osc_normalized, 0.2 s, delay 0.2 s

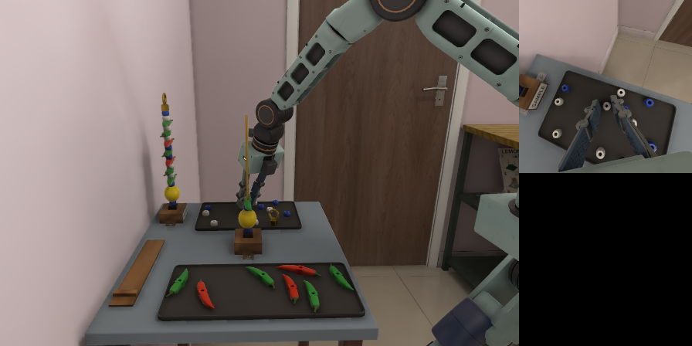R 529 -426 797, 21 -37 -91, -87 -49 0, 25. Camera 598 501 1170, -10 -95 -30, -99 11 0

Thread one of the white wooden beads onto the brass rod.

[0.002, 0.000, -0.008, 0.000, 0.000, 0.000, 0.84]
